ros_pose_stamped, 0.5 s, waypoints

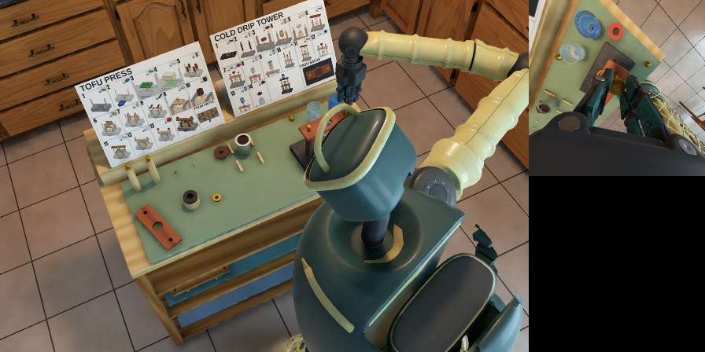R 514 -521 253, -1 1 -100, -100 -1 1, 23. Base. Camera -193 465 1627, 42 -36 -83, -71 -70 -6
pose: {position: {x: 0.5144, y: -0.5215, z: 0.2534}, orientation: {x: 0.710, y: -0.704, z: -0.006, w: 0.001}}
gripper: {position: 0.0231}
base: {forward: 0.0000, left: 0.0000, turn_left: 0.000}

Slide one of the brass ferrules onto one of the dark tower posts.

pose: {position: {x: 0.5186, y: -0.5252, z: 0.2510}, orientation: {x: 0.714, y: -0.700, z: -0.005, w: 0.001}}
gripper: {position: 0.0173}
base: {forward: 0.0000, left: 0.0001, turn_left: 0.000}
